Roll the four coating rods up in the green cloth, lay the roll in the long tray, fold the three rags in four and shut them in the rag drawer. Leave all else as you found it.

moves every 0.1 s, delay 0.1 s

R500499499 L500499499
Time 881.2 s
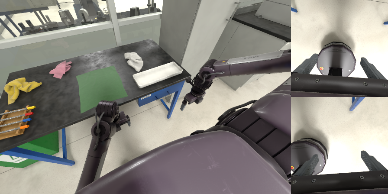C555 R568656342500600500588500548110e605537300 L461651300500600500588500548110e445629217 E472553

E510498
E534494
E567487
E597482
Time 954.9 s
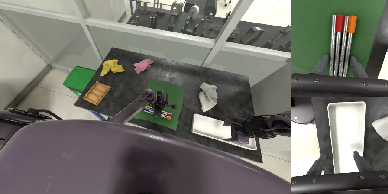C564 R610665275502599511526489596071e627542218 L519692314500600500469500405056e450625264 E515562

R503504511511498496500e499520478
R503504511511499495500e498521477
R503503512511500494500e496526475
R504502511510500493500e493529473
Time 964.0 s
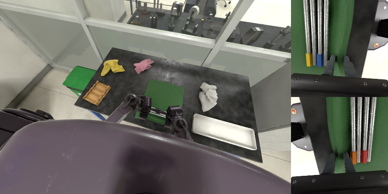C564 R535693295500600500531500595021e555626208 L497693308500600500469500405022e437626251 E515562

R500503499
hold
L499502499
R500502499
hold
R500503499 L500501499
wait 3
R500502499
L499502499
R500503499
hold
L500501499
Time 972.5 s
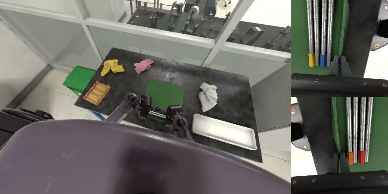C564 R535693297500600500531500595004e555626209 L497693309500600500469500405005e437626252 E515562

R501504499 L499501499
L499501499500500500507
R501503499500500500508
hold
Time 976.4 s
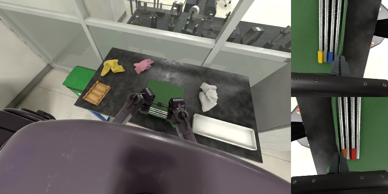C564 R537688301498600492531508595002e552627215 L499687313497600492469492405002e447627246 E515562

R503499508496500501500 L502499508496500501500
R502499507496500501500 L502499507496500501500
R503499507496500501500 L502499507497500501500
R503499507497500501500 L502500507497500501500
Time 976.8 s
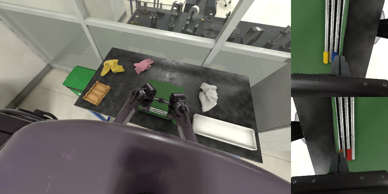C564 R538688304496599485530516594002e550627222 L500687317496599485469485406002e453626250 E515562

R502499507497500501500 L502500507497500501500
R503500507497500500500 L502499507497500501500
R503500507497500500500 L502499508497500501500
R503500507497500501500 L502500507497500501500
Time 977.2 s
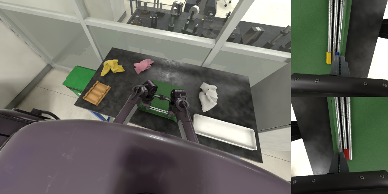C564 R539688308495598480530521593002e548626228 L501687320495598481470480407002e457625255 E515562

R502500506497500501500 L502500505497500501500
R501499504 L501499504
R501499502499500500500 L500499503499500501500
hold
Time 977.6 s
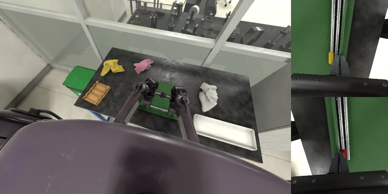C564 R540688310494597476530524592002e547625233 L502687323494597477470476408002e460624259 E515562

L500500499500500500500
hold
hold
R501500500 L500499500
R501500501 L500499501
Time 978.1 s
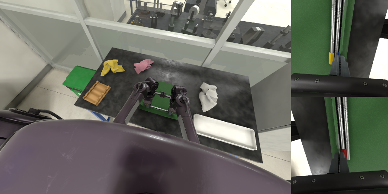C564 R540688311494597476530525592002e547625234 L502688323493597477470476408002e460624260 E515562

R501500503 L500500503
R502500504 L501500505
R502500506 L502500506
R503500507 L502500506
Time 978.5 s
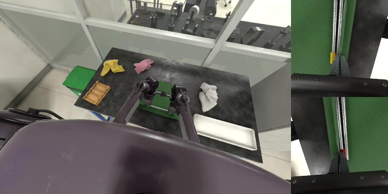C564 R541688313494597476530525592002e548625235 L503688325494597476470476408002e461624262 E515562

R503500506 L502499507
R502499506 L502500507
R502499506 L501500506
R502500505 L501500505
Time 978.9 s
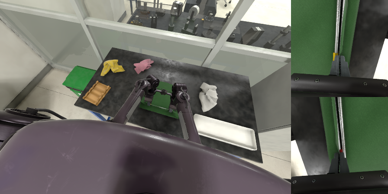C564 R541688316494597476530525592002e548624238 L504688328493597476470476408002e462623265 E515562

R502500503
L500499501e499500501
R500499500
hold
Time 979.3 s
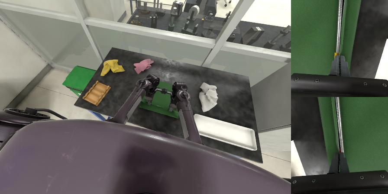C564 R542688317494597476530525592002e548624240 L504688330494597476470475408002e462622266 E515562

hold
hold
hold
R500500499500500500510 L500499499500500500510
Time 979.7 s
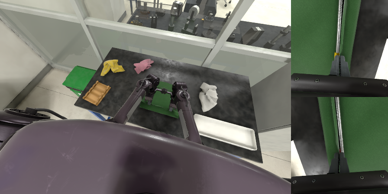C564 R542688317494597476530525592002e548624240 L504688330493597477470476408002e461623266 E515562

R500500499500500500509 L500499499500500500509
hold
R500499499
hold
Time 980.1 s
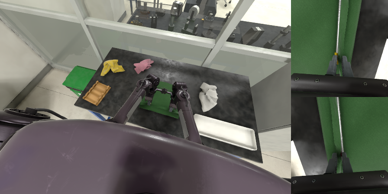C564 R542689317494597476530525592012e548624240 L504688330494597476470476408011e461622266 E515562

R500499499
R500499499500500500511 L499500499500500500511
hold
L500499499
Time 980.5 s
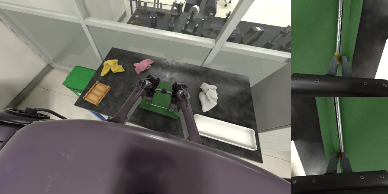C564 R542688317494597476530525592012e548624240 L504688330493597476470475408011e461622266 E515562

hold
hold
hold
hold
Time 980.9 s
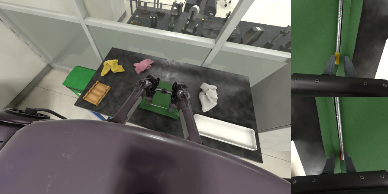C564 R542688317494597476530525592022e548624240 L504688330493597476470475408022e461622266 E515562

hold
hold
R500499499501500500500 L500499499501500500500
R500497499501500499503 L500497500502500500503
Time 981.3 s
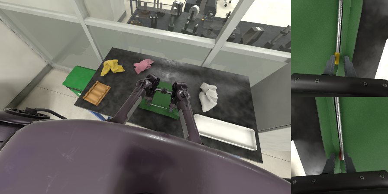C564 R542688318494597476530525592022e548624240 L504688330493597476470476408022e461622266 E515562

R501494501502500499500 L500495502502500499500
R501492504504500499504 L501493504503500499504
R502490506504500499500 L502490506504500499500
R503488509505500499506 L503488509505500499500
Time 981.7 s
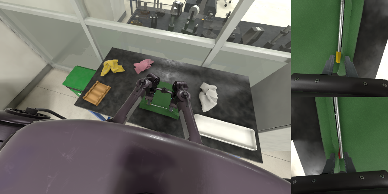C564 R543686319495598480530520593026e548624239 L505686331494598481470480407026e461623266 E515562

R504486514508500498500 L504486514507500498500
R505485517510500497500 L506485518509500497503
R506485518509500497500 L506485518510500497500
R506486518508500498500 L506486518509500498500
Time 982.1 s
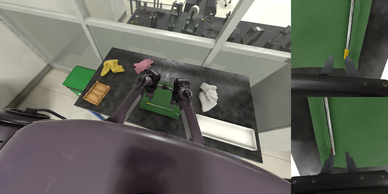C564 R545679327499600494531506595028e551624239 L507679339498600494469494405029e459623267 E515562

R505490514506500499500 L505490514506500499500
R503494509503500499500 L503494509503500499500
L501497503
R500498500501500500500
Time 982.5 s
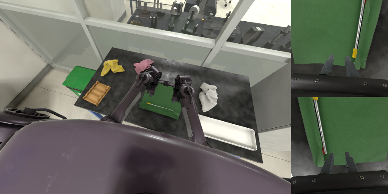C564 R546676331500600499531501595028e552624241 L509676344500600500469500405029e458622269 E515562

hold
hold
B501500500
B507500500
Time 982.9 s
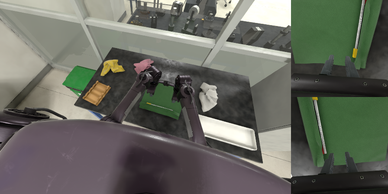C564 R547676331500600500531500595028e552624241 L509676344500600500469500405029e459622270 E515562

B518500500
B529500500
L501501503500500500500 B535500499
B535500499
